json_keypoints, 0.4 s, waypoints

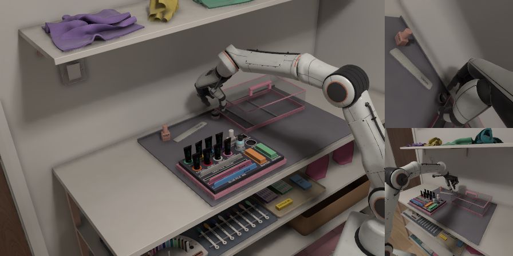R 772 -235 102, -6 -33 -94, 98 -19 0, 30, tips 21 31 177, 21 102 178, 9 62 105, -14 57 94, -30 55 84. Base. Camera 47 1097 931, 45 -72 -52, -86 -51 -5
{"arm": {"points": [779.0, -196.0, 214.7, 747.3, -230.6, 101.4, 796.7, -240.0, 101.6], "thumb": [21.0, 30.6, 176.8], "index": [21.3, 102.2, 178.3], "middle": [8.9, 62.2, 105.2], "ring": [-14.0, 57.1, 93.7], "little": [-29.9, 55.2, 84.2]}, "base": [0.0, 0.0, 0.000]}

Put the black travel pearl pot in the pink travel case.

{"arm": {"points": [806.8, -239.1, 199.8, 774.5, -280.9, 89.2, 824.2, -288.9, 89.1], "thumb": [21.2, 30.0, 176.8], "index": [21.0, 102.3, 178.3], "middle": [8.8, 62.1, 105.1], "ring": [-14.0, 57.1, 94.0], "little": [-30.2, 55.5, 83.8]}, "base": [0.1, 0.1, 0.000]}
